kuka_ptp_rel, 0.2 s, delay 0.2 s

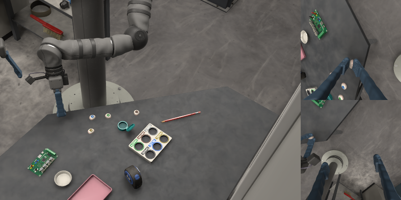R joints 90 57 -85 105 130 -116 76, 510 -307 995, 0 0 -100, 19 -98 0, 124. L joints 55 -3 -74 82 65 -119 31, 563 -106 836, 46 6 -88, -87 -13 -47, 9. Camera 1432 63 2048, -60 12 -79, 10 99 7

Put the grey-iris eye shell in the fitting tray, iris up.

L: PTP_REL {A1 0.40, A2 -0.06, A3 0.59, A4 0.60, A5 1.05, A6 -1.43, A7 0.56}
L: GRIP(7.4)
